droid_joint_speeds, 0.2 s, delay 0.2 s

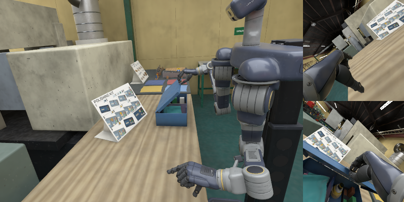R joints 103 28 -19 113 81 -92 -39, 312 -497 266, 60 -2 -80, 80 -2 60, 7, tips 15 36 124, 21 57 125, 4 57 125, -12 58 121, -28 60 109. L joints 58 -23 18 123 82 -91 -79, 305 299 112, 59 -16 -79, -76 21 -61, 71, tips 15 12 123, 15 -104 124, 6 -43 74, -10 -40 66, -22 -39 59. Torso joints 597. Base. Camera 299 776 603, 18 -92 -35, -98 -16 -8

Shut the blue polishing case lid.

[-0.10, -0.26, 0.30, -0.02, 0.06, -0.09, -0.28, 0.98, 0.000, 0.000, 0.000, 0.000, 0.000, 0.000, 0.000, 0.000, 0.000, 0.000, 0.000, 0.000, 0.000, 0.000, 0.000, 0.00, 0.00, 0.00, 0.00, 0.00, 0.00, 0.00, 0.26, 0.000, 0.000, 0.000, 0.000, 0.000, 0.000, 0.000, 0.000, 0.000, 0.000, 0.000, 0.000, 0.000, 0.000, 0.000, 0.000, 0.000, 0.000, 0.00]
